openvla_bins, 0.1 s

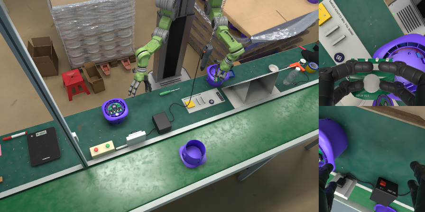R -126 -93 1555, -10 86 50, 72 -29 63, 126, tips 18 -74 147, 18 74 147, -18 74 147, -18 -74 147. L 409 -213 1656, -26 52 81, 20 -79 58, 6, tips 18 16 127, 18 -6 124, -18 -20 130, -18 20 130. Base. Camera 1400, 8 -54 -84

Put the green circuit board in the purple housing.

128 128 128 128 128 128 255 128 128 128 128 128 128 128 128 128 128 128 128 130 125 130 129 115 109 9 128 128 128 128 128 128 128 128 128 128 128 128 128 128 128
